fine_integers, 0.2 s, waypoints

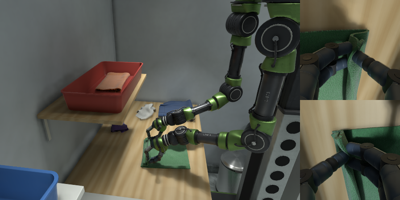R 533 -106 40, 45 -1 -89, -89 0 -45, 0, tips 0 -10 144, 12 3 145, -12 3 145. L 512 84 40, 45 1 -89, 89 7 45, 0, tips 0 11 145, 12 -5 146, -12 -7 146. Base. Camera 392 937 806, 13 -89 -43, -99 -14 0
53273,-10600,3997,-19633,19588,-4790,0,0,-999,14393,1152,326,14510,-1151,285,14497,51246,8363,3956,18889,20228,4679,0,0,1087,14452,1152,-540,14619,-1151,-690,14550,0,0,0

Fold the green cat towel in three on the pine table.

52349,-10639,3163,-19458,19254,-5077,0,0,1884,12603,1151,-1930,13223,-1151,-1957,13141,50281,8234,3127,18651,19902,5002,0,0,-1999,12536,1152,1997,13176,-1151,1662,13244,-8,-1,0
